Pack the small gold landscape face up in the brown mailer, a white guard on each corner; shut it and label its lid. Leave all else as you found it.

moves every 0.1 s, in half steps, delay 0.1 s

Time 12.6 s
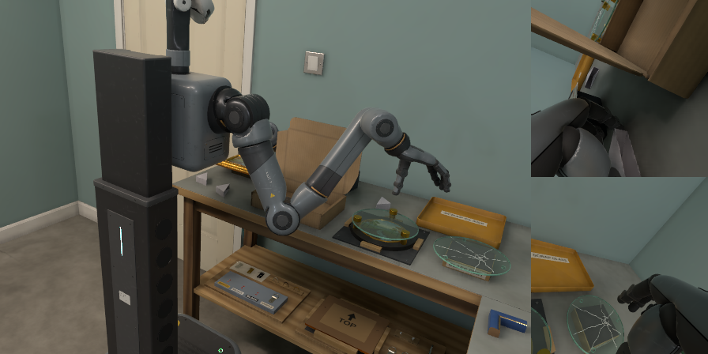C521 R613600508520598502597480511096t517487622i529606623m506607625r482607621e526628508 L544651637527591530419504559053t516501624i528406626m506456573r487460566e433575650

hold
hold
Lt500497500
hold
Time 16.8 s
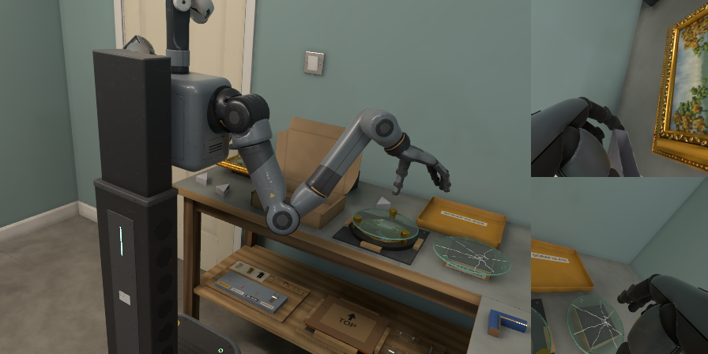C521 R613600508520598502597480511096t517487622i529606623m506607625r482607621e526628508 L480638685490592539406504466049t516498624i528409625m506456571r487459563e388542653

L505536480500498500500
L506516474
L507500469
L505492472
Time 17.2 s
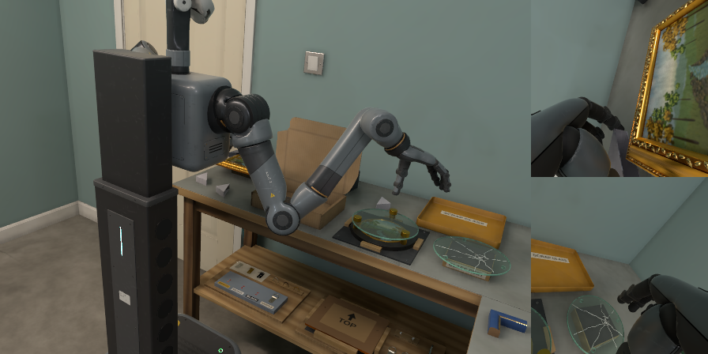C521 R613600508520598502597480511096t517487622i529606623m506607625r482607621e526628508 L481644681489592538406504465049t516498624i528409625m506456571r487459563e391546655

L504490476
L505492478
L506496482t501498500i500503500
L506500482
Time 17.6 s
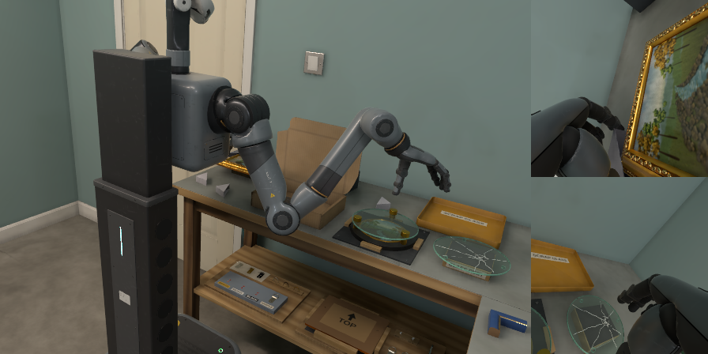C521 R613600508520598502597480511096t517487622i529606623m506607625r482607621e526628508 L482643675489592538406504465049t516498624i528409625m506456571r487459563e392546655

L504502484
L503502487
L503502489498500500500
L502502493
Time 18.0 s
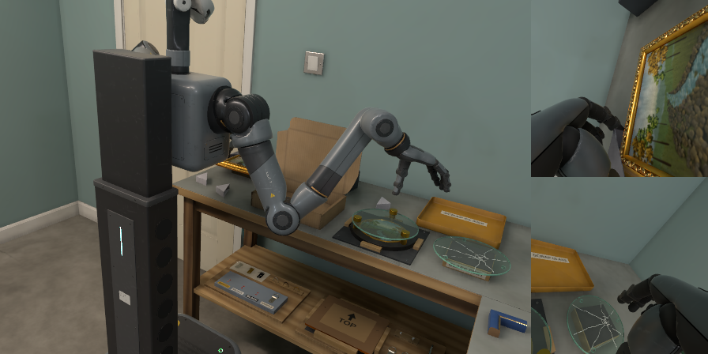C521 R613600508520598502597480511096t517487622i529606623m506607625r482607621e526628508 L483643672489592538406504465049t516499623i528410625m506456571r487459563e393546655

hold
hold
hold
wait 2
L500500498500498500500
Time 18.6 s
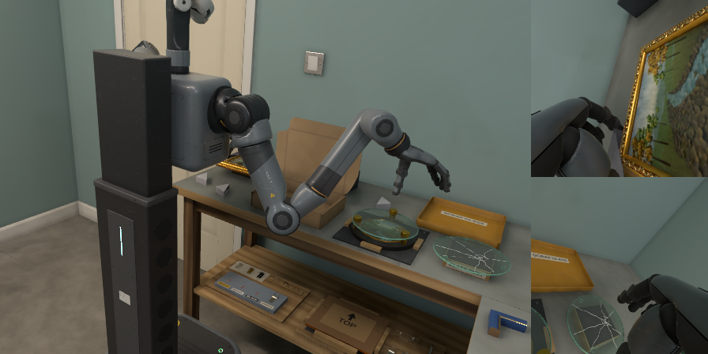C521 R613600508520598502597480511096t517487622i529606623m506607625r482607621e526628508 L484643672489592538406503465049t516498623i528410625m506456571r487459563e393546655

L499502496
L501502496500496500500
L501502496
hold
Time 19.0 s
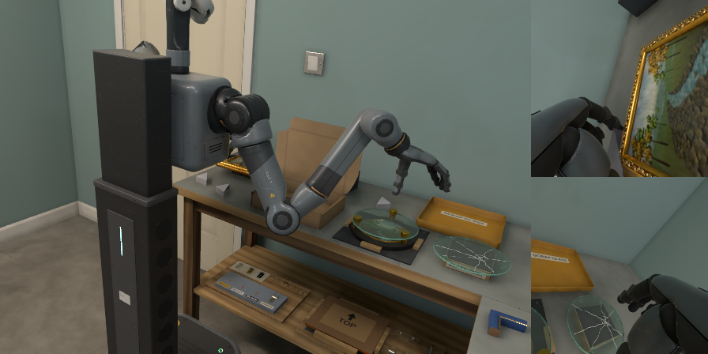C521 R613600508520598502597480511096t517487622i529606623m506607625r482607621e526628508 L484643671488592537407503463049t516498623i528410625m506456571r487459563e394547655

hold
Li500501500
Lt501499500
Lt500501500i500499500
Lt500502500i500499500
Lt500502500i500498500
Lt500503500i500497500
Lt501505500i501494500m500500501r500500501
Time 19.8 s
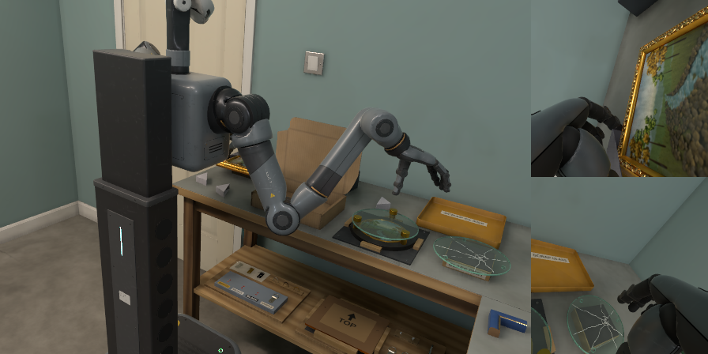C521 R613600508520598502597480511096t517487622i529606623m506607625r482607621e526628508 L484644671488592537407503463052t515501623i528408625m506456571r487459563e394547655

Lt502509499i501492500m500500502r500501502
Lt502507500i501493500m500500503r500501503
Lt501504500
Lr500500502
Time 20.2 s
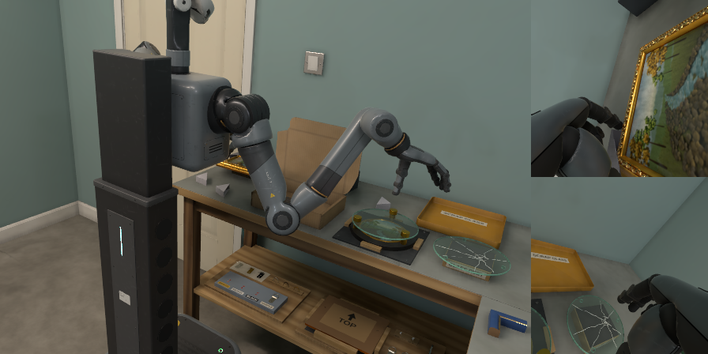C521 R613600508520598502597480511096t517487622i529606623m506607625r482607621e526628508 L484644671488592537407503463066t516510623i529399625m506456574r487460565e394547655

Lm500500501
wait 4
L500496500
L500474498e495480495
L501450498500498500500e492462492
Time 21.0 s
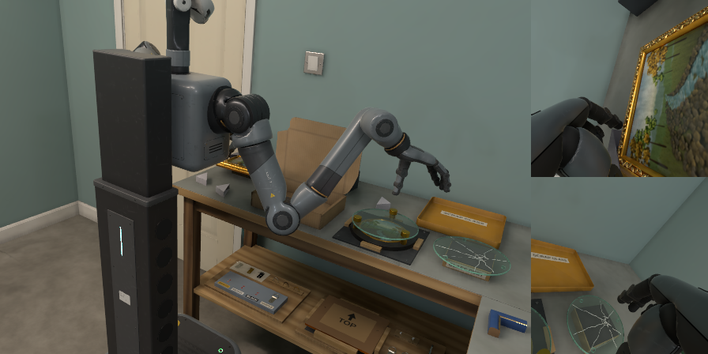C521 R613600508520598502597480511096t517487622i529606623m506607625r482607621e526628508 L484643671488592537407503463066t516510623i529398625m506456575r487460567e394547655

L508430492496490499500e497452488
L518420483487480499500e507448488
L526428466481468499500e528448489
L530442447478454502500
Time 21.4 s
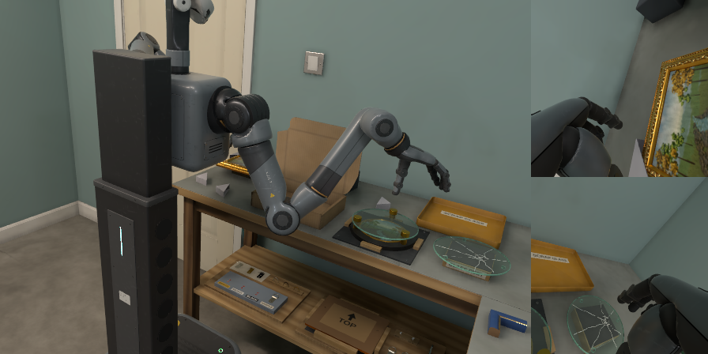C521 R613600508520598502597480511096t517487622i529606623m506607625r482607621e526628508 L485629669486594532410502456066t516510623i529399625m506456575r487460567e393537653

L525464428479442507500
L518484411485436512500
L509500399492436517500e614482485
L500512395499440521500e620488477
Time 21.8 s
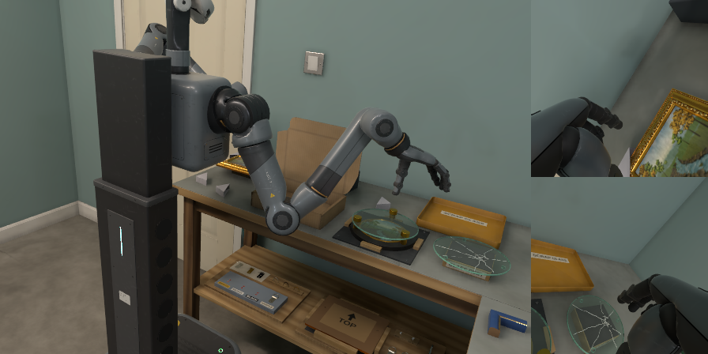C521 R613600508520598502597480511096t517487622i529606623m506607625r482607621e526628508 L490621653474596510436490424066t516510623i529399625m506456575r487460567e408529652

L492520395505446521500e621502471
L488524396510454522500e612514469
L483528401514462521500e608522462
L479532410515472519500e595528459
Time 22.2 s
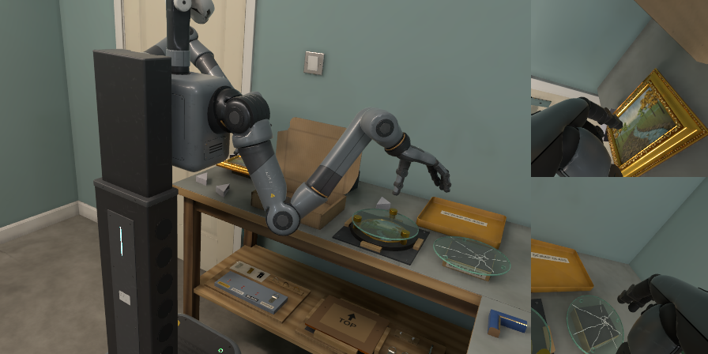C521 R613600508520598502597480511096t517487622i529606623m506607625r482607621e526628508 L488624630458591499473487405066t516510623i529399625m506456575r487460567e433529646

L477536419517480516500e582530458
L475540426517486516500e583524444
L471550427514492515500e582520432
L467558428516496513500e574534434
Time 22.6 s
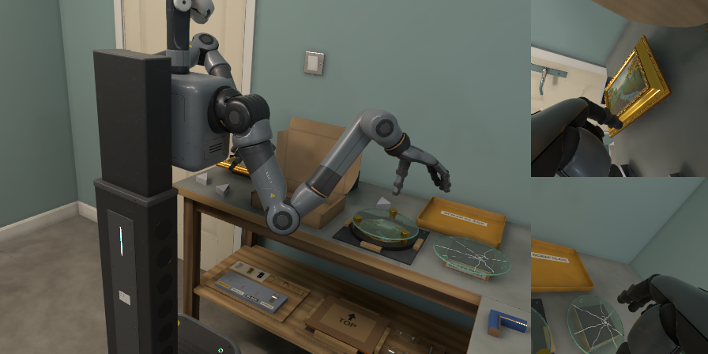C521 R613600508520598502597480511096t517487622i529606623m506607625r482607621e526628508 L483631613446584503491497400066t516510623i529399625m506456575r487460567e453535635

L470552440513498509500
L479536460508500506500
L489520482503502503500
hold
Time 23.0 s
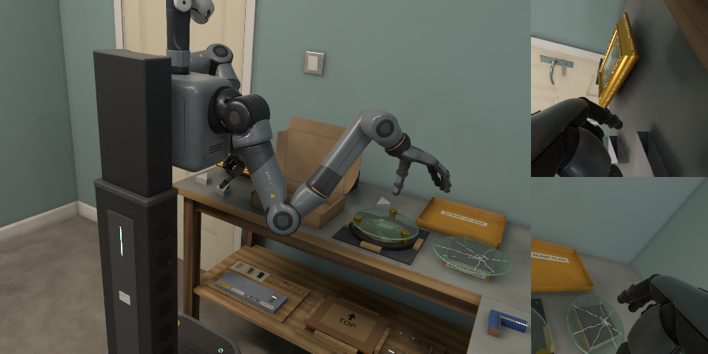C521 R613600508520598502597480511096t517487622i529606623m506607625r482607621e526628508 L476642600440579510492507401066t516510623i529399625m506456575r487460567e465542624

L500500500
hold
L500502500
L502516501500498500500
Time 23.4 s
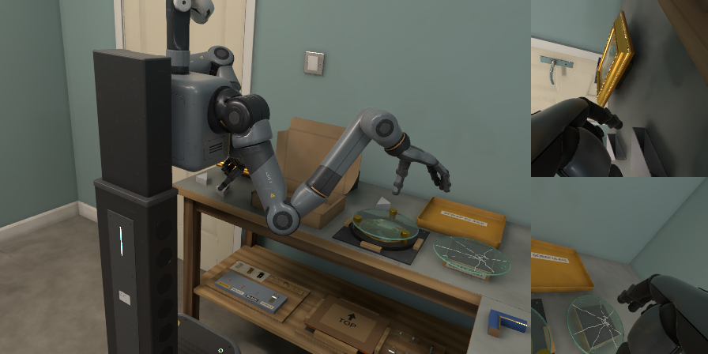C521 R613600508520598502597480511096t517487622i529606623m506607625r482607621e526628508 L476642599440579510491507401066t516510623i529399625m506456575r487460567e466543623

L504530501
L504534501
L502530501
L500518500
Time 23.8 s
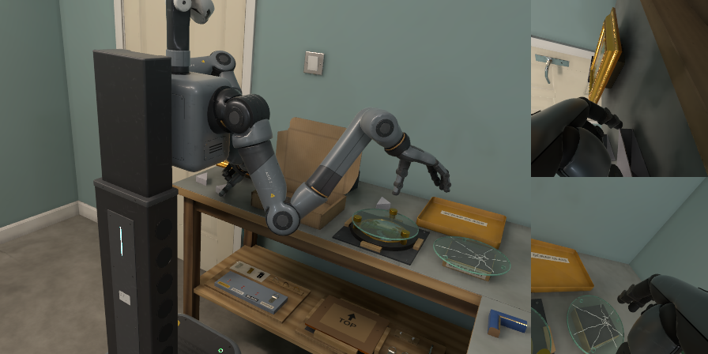C521 R613600508520598502597480511096t517487622i529606623m506607625r482607621e526628508 L477648600439579510492507401066t516510623i529399625m506456575r487460567e467547622

L498506500500500500500
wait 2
Lt501496501i500503500
Lt500490501i499509500
Lt500487500i499512500
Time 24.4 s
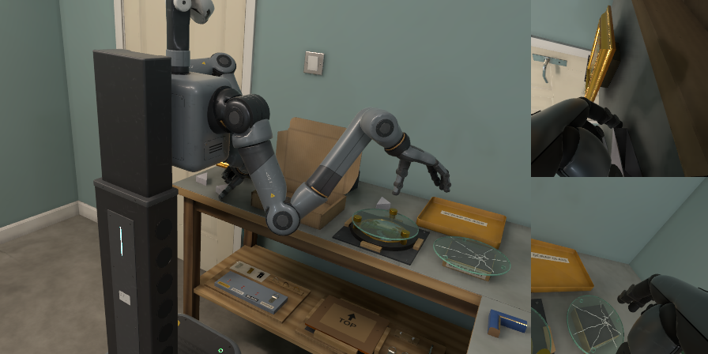C521 R613600508520598502597480511096t517487622i529606623m506607625r482607621e526628508 L477650600439579510492507401064t517509623i528399625m506456575r487460567e468549622

Lt500493500i500505500
Lt500499500m500500499r500500499
Lt500501501m500500498r500500498
Lt501497500i500505500m500500497r500500497
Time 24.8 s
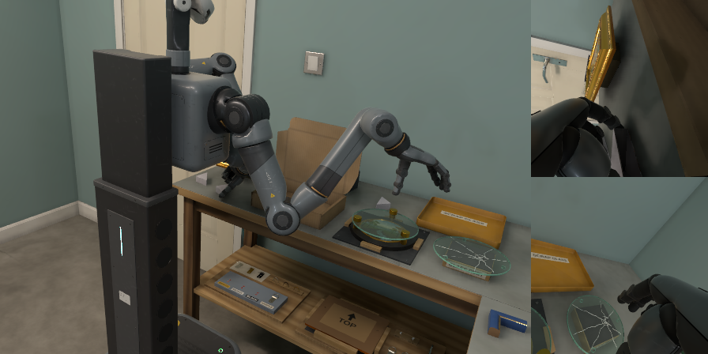C521 R613600508520598502597480511096t517487622i529606623m506607625r482607621e526628508 L477650600439579510492507401051t517500624i528407625m506456575r487460567e468549622

hold
Lt500496500m500500498
Li500502500
hold
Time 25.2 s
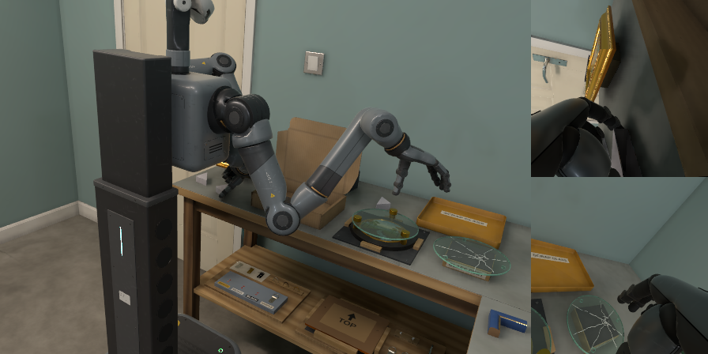C521 R613600508520598502597480511096t517487622i529606623m506607625r482607621e526628508 L477650600439579510492507401050t517499624i528410625m506456572r487460564e468549622

hold
hold
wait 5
L500476500
L497454505500498500500
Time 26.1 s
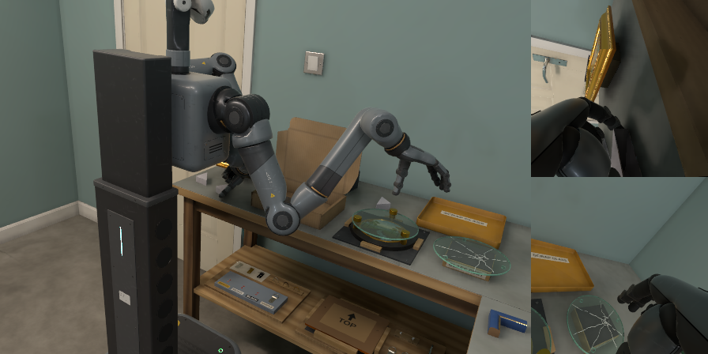C521 R613600508520598502597480511096t517487622i529606623m506607625r482607621e526628508 L477649600439579510492507401049t516499624i528410625m506456571r487460564e468549622

L485448531500492502500
L472454561501484504500
L464462584503480503500e450454546
L458472593502476501500e452440529
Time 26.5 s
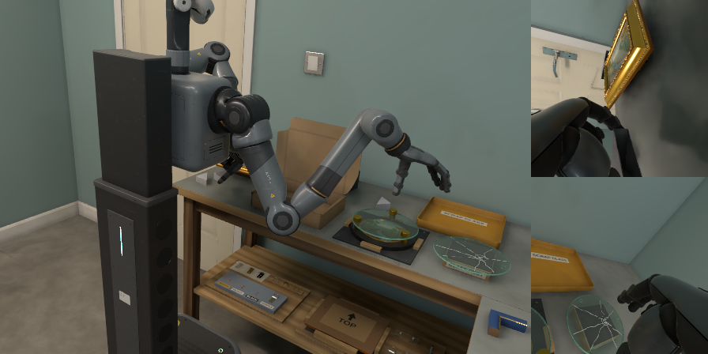C521 R613600508520598502597480511096t517487622i529606623m506607625r482607621e526628508 L473639608438578505501507400049t516499624i528410625m506456571r487460564e462540628

L458480595502474501500e449446527
L459482599500472500500e441464536
L462488601500472498500
L463492598500474498500
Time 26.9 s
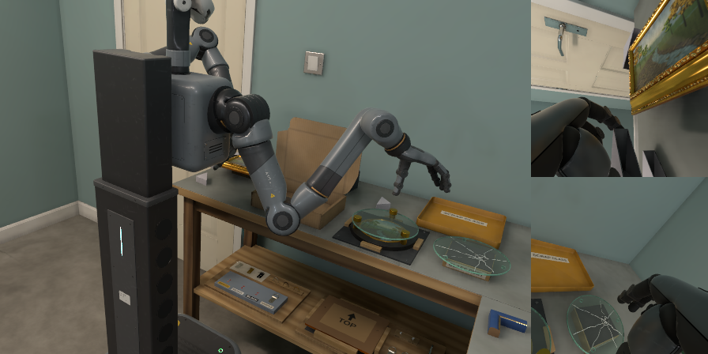C521 R613601508520598502597480511096t517487622i529606623m506607625r482607621e526628508 L463634629438578493521508402049t516499624i528410625m506456571r487460564e449530636

L470498578500480498500e445502537
L479500555500486498500e458508529
L490500527
L498500507
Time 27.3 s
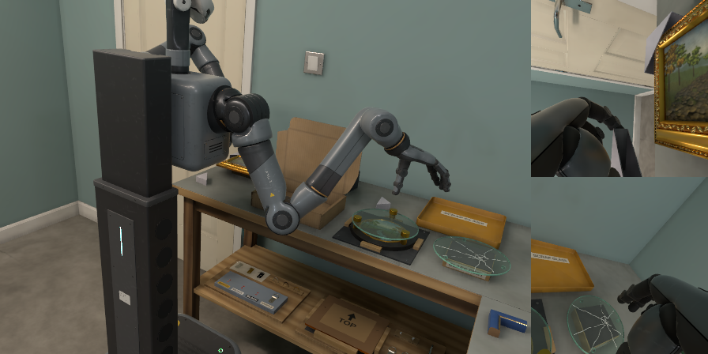C521 R613600508520598502597480511096t517487622i529606623m506607625r482607621e526627508 L458634644441579483534506406049t516499624i528410625m506456571r487460564e437529644

hold
hold
L500520502502502508500
L503538503502506514500
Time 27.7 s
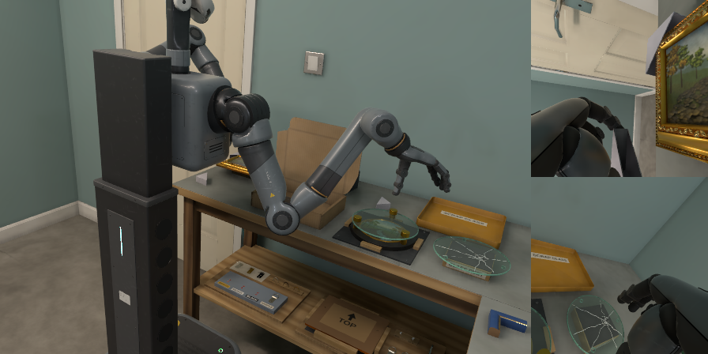C521 R613600508520598502597480511096t517487622i529606623m506607625r482607621e526627508 L458634644440578484534507406049t516499624i528410625m506456571r487460564e437529644

L511544503501504510500
L520538505501502504500
L526522506
L529502507
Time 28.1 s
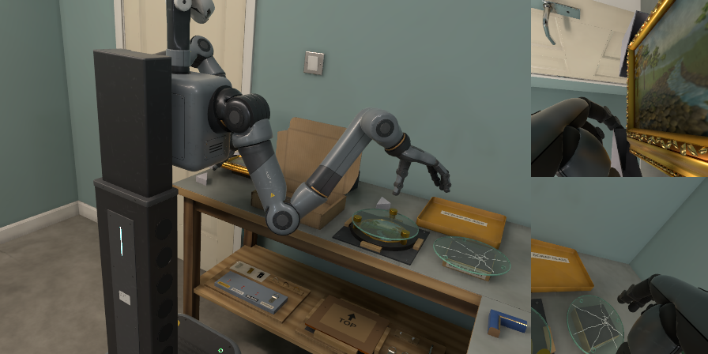C521 R613600508520598502597480511096t517487622i529606623m506607625r482607621e526627508 L461643645434574486531510405049t516499624i528410625m506456571r487460564e444538643

L526492506
L524490506
L522492507
L520496505
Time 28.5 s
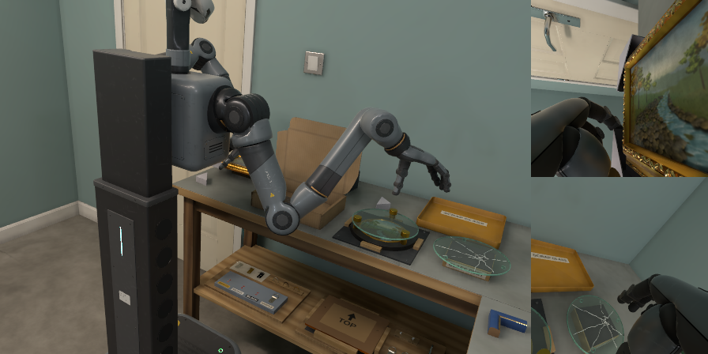C521 R613600508520598502597480511096t517487622i529606623m506607625r482607621e526627508 L466642647435574486531510405049t516499624i528410625m506456571r487460564e446539642

L517500504
L515504502
L511504503
L511502503
